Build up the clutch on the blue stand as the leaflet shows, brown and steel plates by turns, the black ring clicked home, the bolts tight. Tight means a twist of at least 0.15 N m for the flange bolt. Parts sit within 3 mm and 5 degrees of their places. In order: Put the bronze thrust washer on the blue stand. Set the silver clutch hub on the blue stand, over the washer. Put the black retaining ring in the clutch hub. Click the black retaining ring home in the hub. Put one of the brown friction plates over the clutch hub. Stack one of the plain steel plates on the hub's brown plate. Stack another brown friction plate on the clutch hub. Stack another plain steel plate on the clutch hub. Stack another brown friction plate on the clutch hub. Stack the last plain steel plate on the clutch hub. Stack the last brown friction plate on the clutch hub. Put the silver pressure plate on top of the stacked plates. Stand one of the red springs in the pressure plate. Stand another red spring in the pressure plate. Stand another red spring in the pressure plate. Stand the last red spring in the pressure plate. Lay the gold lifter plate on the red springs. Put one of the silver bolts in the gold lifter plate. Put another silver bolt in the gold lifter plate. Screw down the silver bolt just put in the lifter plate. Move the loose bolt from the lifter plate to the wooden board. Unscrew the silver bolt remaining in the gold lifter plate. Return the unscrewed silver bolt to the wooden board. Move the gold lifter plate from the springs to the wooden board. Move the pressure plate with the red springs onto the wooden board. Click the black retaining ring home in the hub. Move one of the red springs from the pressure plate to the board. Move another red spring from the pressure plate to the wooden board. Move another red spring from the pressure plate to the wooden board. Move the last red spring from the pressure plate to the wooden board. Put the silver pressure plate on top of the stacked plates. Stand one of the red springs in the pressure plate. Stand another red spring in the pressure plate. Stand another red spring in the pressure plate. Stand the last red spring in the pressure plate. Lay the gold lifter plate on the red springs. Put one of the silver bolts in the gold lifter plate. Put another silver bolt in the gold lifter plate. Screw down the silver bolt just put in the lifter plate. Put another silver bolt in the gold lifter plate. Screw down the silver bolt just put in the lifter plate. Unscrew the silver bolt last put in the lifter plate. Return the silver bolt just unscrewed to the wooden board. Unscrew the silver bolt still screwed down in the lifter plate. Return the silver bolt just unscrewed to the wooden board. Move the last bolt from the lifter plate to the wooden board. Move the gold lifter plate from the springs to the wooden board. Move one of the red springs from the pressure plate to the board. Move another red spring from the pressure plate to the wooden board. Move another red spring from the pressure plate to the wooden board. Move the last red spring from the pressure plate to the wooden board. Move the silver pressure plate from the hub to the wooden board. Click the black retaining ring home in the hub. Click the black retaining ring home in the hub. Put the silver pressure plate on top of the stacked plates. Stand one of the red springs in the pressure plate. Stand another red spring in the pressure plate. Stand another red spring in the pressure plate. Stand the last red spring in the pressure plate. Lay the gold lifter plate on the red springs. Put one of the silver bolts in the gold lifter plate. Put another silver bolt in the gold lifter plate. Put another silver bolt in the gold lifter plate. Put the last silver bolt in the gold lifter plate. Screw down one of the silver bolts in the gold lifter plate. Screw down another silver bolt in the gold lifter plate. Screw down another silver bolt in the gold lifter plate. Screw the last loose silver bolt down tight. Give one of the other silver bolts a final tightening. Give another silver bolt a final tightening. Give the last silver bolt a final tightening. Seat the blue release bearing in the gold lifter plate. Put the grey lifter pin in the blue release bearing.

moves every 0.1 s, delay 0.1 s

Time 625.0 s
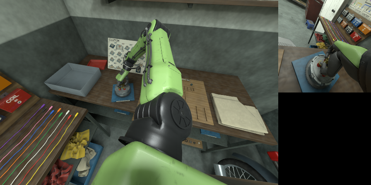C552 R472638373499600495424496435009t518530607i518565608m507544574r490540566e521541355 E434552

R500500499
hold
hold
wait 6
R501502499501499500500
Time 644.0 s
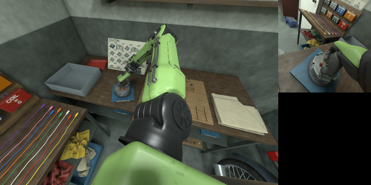C552 R473642373498599486406493466002t517532606i519555608m506543574r490540566e530545355 E434552

Rt503523487i505481485m500500497
Rm500500497r500500497
Rt503522486i505479483m500500497r500500497
Rt503522486m500500497
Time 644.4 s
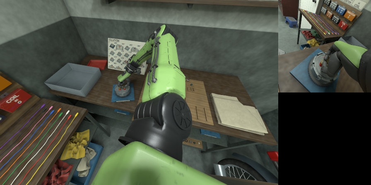C552 R473642373498599487406494466000t517535606i519555609m506543571r490540563e530545355 E434552

Rm500500497r500500497
Rm500500497r500500497
hold
Rm500500497r500501498
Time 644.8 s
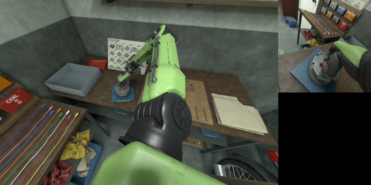C552 R473642373498599487406494466000t517535606i519555609m506543567r490540559e530545355 E434552

hold
hold
Rm500501498r500501499
hold
hold
Rm500501500r500501499
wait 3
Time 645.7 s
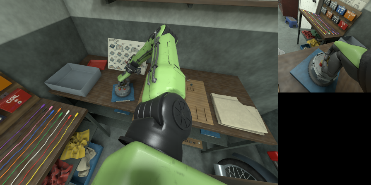C552 R473642373498599487406494466000t517535606i519555609m506545563r490543556e530545355 E434552

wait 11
R500500500500499500500
R499500500501497500500
R499501500502496500500
R500501500502496500500
R500501500502495500500
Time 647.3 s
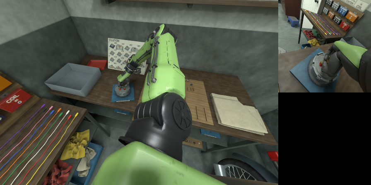C552 R473642373499599489408494462000t517535606i519555609m506545563r490543556e529544355 E434552

R499501500502495500500
R500501500502495500500
R500501500502495500500
R500501500501495500500
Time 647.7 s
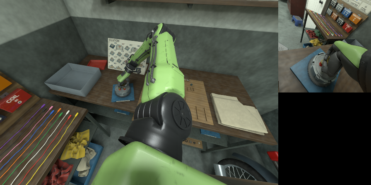C552 R473642373499600491411495455000t517535606i519555609m506545563r490543556e527544355 E434552

R500501500501496500500
R500501500502496500500
R500501499502495500500
R500501499502495500500
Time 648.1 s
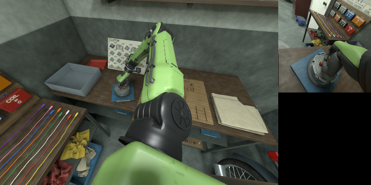C552 R473642373499600493414496450000t517535606i519555609m506545563r490543556e526543355 E434552

R500501500502495500500
R500501500502495500500
R500501499502494500500
R500501499502493500500t505522485
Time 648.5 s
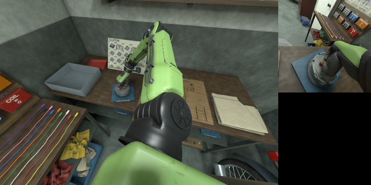C552 R473642373500600496418497443000t517535606i519555608m506545563r490543556e524542355 E434552

R500501500502493500500
R500501500502493500500
R500501499502493499500
R500501499502493499500
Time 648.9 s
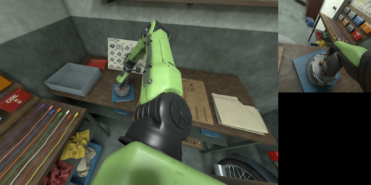C552 R473642373500600499424499435000t517535606i519555608m506545563r490543556e521541355 E434552

R500501499502493500500
R500501499502493500500
R500501499502493499500
R501501499501493499500
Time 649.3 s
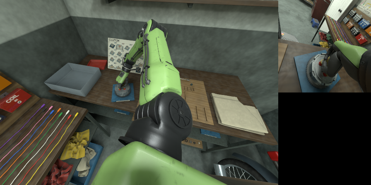C552 R472642373500600502431501427000t517535607i519555608m506545563r490543556e518541355 E434552

R501501499501493500500
R500500500501493500500
R500500500501493500500
R500501500501494500500
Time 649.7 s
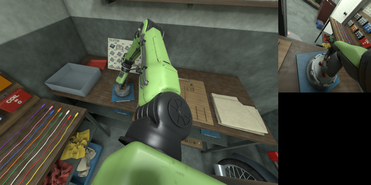C552 R473642373501600503439503421000t517535607i519555608m506545563r490543556e515540355 E434552

hold
hold
Rt503517489i503484489
Rt501506497i501494497
